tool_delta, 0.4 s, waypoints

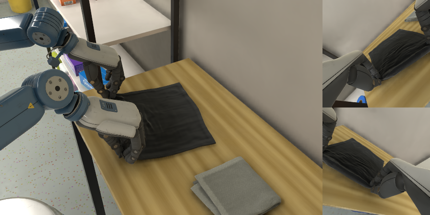R -108 618 570, 6 100 3, 96 -6 28, 0, tips 21 53 178, 34 69 178, 6 70 178, -18 70 173, -40 73 155. L -178 620 809, 5 100 2, -96 6 -27, 0, tips 19 -54 177, 25 -75 179, 6 -73 178, -18 -70 173, -39 -73 155. Camera 657, -1 65 76, 100 2 0

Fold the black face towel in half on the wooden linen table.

R500527457499503500500t505546479i493481491m501489495r500500500l500501500 L499473459501496499500t507456480i503526489m501512494r500499500l500499500
